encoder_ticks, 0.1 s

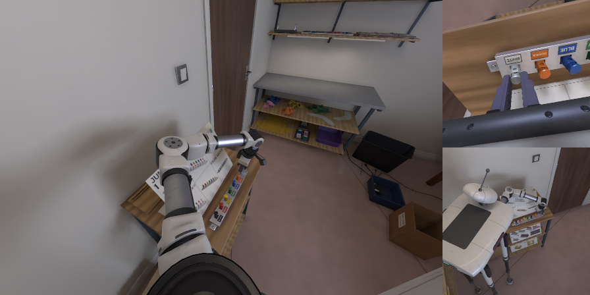R joints -12 92 105 89 96 81 52, 739 -262 55, 12 13 -98, -76 66 0, 17. Torso joints 682. Base. Camera 251 -21 681, 72 -19 -66, -25 -97 0
1914,3098,3244,3063,3136,2967,2644,17,682,0,0,2048

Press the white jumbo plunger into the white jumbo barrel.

1917,3092,3250,3058,3141,2962,2645,0,682,0,0,2048
